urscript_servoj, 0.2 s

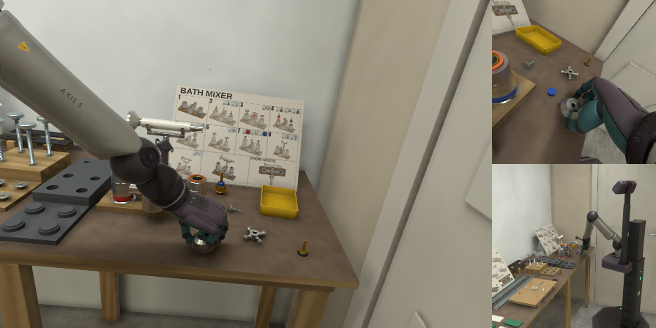R joints -43 44 -54 120 15 4 64, 521 -91 28, 25 7 -97, 39 -92 4, 28, tips 15 17 124, 15 74 125, 6 45 63, -10 43 56, -22 42 51. Torso joints 604. Base. Camera 35 -284 407, 90 23 -36, 29 -95 12
servoj([-0.7514, 0.7667, -0.9384, 2.0954, 0.2570, 0.0633, 1.1188])
rq_move(181)
set_thumb([0.015, 0.017, 0.124])
set_index([0.015, 0.074, 0.125])
set_middle([0.006, 0.045, 0.063])
set_ring([-0.010, 0.043, 0.056])
set_little([-0.022, 0.042, 0.051])
set_torso([0.604])
set_base([0.000, 0.000, 0.0000])

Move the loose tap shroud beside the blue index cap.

servoj([-0.7416, 0.7791, -0.9240, 2.0943, 0.2621, 0.0525, 1.1210])
rq_move(222)
set_thumb([0.016, 0.033, 0.121])
set_index([0.017, 0.059, 0.122])
